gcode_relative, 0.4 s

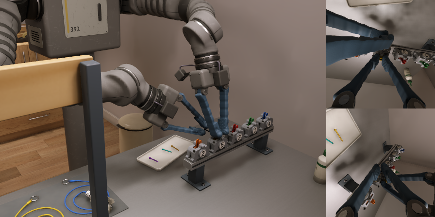R 668 -10 113, 38 74 -55, 7 57 82, 4. L 728 -15 127, 34 -3 -94, 10 100 0, 8. Camera 1105 -600 477, -65 65 -39, 70 71 3

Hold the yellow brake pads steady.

T1 G91 G1 X5.7 Y-0.4 Z-0.2 A0.0 B0.0 C0.0 S0.0
T2 G91 G1 X-0.1 Y-0.2 Z1.0 A0.0 B0.0 C0.0 S8.0
